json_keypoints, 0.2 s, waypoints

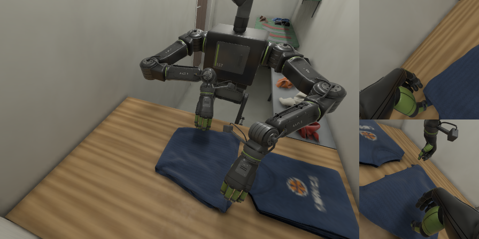R 406 9 101, 1 -1 -100, 94 33 0, 31, tips 15 24 124, 21 69 125, 4 70 126, -13 69 122, -28 72 109. L 657 185 99, 0 0 -100, -98 20 0, 31, tips 15 -24 125, 21 -70 125, 4 -70 125, -12 -70 122, -28 -72 109. Base. Camera 980 146 675, -66 -32 -69, -45 89 2
{"right": {"points": [405.0, 9.5, 220.7, 381.7, 0.1, 100.7, 429.6, 17.0, 100.8], "thumb": [15.1, 23.8, 124.4], "index": [20.9, 69.4, 125.2], "middle": [4.4, 69.9, 125.5], "ring": [-13.0, 69.3, 121.9], "little": [-27.5, 71.5, 108.8]}, "left": {"points": [656.7, 184.8, 219.4, 631.8, 190.0, 99.4, 681.4, 179.8, 99.4], "thumb": [15.3, -24.0, 124.6], "index": [21.0, -69.6, 125.4], "middle": [4.1, -69.8, 125.2], "ring": [-12.3, -70.1, 121.6], "little": [-27.6, -72.0, 109.5]}, "base": [0.0, 0.0, 0.000]}

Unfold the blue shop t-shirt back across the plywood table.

{"right": {"points": [388.8, 49.8, 216.1, 365.1, 40.7, 96.0, 413.4, 56.7, 96.1]}, "left": {"points": [669.3, 187.9, 215.5, 645.1, 194.7, 95.4, 694.4, 182.8, 95.5]}, "base": [0.1, -0.1, 0.000]}
